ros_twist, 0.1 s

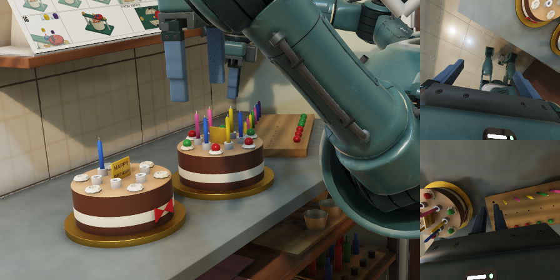R 493 -423 149, 14 3 -99, 17 -98 0, 17. L 307 173 287, 0 0 -100, 0 -100 0, 110. Base. Camera -16 891 427, 39 -88 -27, -92 -38 -6

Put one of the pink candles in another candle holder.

right_twist: {linear: {x: -0.005, y: -0.192, z: -0.127}, angular: {x: 0.00, y: 0.00, z: 0.00}}
right_gripper: {position: 0.017}
left_twist: {linear: {x: 0.000, y: 0.000, z: 0.000}, angular: {x: 0.00, y: 0.00, z: 0.00}}
left_gripper: {position: 0.110}
cmd_vel: {linear: {x: 0.000, y: 0.000}, angular: {z: 0.00}}
